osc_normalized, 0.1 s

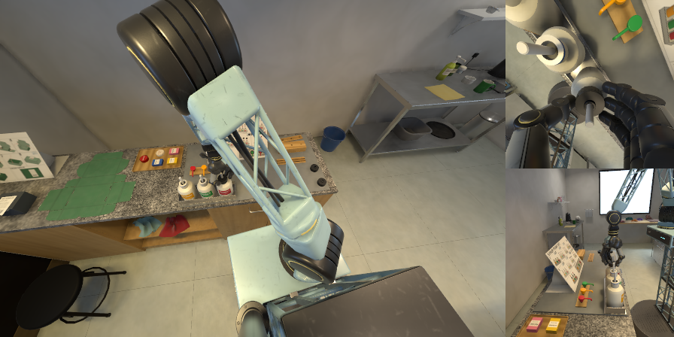R 523 218 172, -1 0 -100, 70 -71 -1, 47, tips 0 -36 176, 30 29 177, 0 34 178, -30 29 177. Base. Camera 10 185 940, 56 -15 -81, -26 -97 0

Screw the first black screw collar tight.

[-0.003, 0.003, -0.001, 0.001, -0.007, -0.311, 0.58, 0.000, 0.000, 0.000, 0.000, 0.000, 0.000, 0.000, 0.000, 0.000, 0.000, 0.000, 0.000, 0.000, 0.000, 0.000]
